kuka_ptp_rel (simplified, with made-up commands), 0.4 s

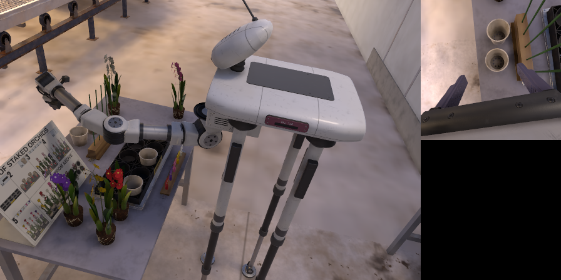R joints -29 92 75 53 72 88 58, 917 -75 234, 4 -48 -88, -100 -10 1, 96. Torso joints 678. Base. Camera 122 1057 1107, 7 -79 -61, -97 -19 13

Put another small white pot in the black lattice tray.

PTP_REL {A1 7.16, A2 -4.55, A3 3.56, A4 -7.03, A5 2.22, A6 1.48, A7 17.11}
